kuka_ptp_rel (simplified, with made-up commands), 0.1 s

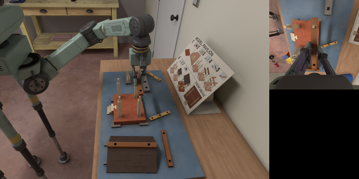R joints -39 112 70 88 68 110 33, 715 -78 213, 1 0 -100, 100 0 1, 17. Torso joints 601. Base. Camera 614 -676 670, 11 76 -65, 99 -11 3

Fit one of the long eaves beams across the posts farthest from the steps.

PTP_REL {A1 0.03, A2 -0.13, A3 0.13, A4 0.12, A5 0.11, A6 -0.14, A7 -0.05}
GRIP(0.0)
